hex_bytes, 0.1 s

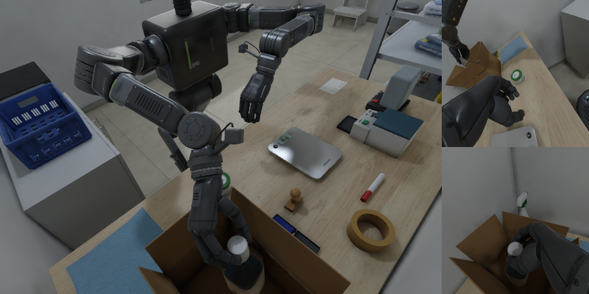R -9 446 181, 56 73 -39, -57 0 -82, 28, tips 15 26 124, 22 67 125, 4 70 126, -12 64 121, -27 65 109. L 51 518 651, 0 100 0, 62 0 79, 31, tips 15 -24 124, 21 -70 125, 4 -70 125, -13 -70 122, -27 -72 109. Camera 1596, -7 71 70, 100 9 0

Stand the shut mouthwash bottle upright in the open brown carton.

7B87FC8577FF7F57FCDD68008008007F47F47FC8057FA7F2800800800800800800800800800800800800AD0800800800800800800800800800800800800800800800
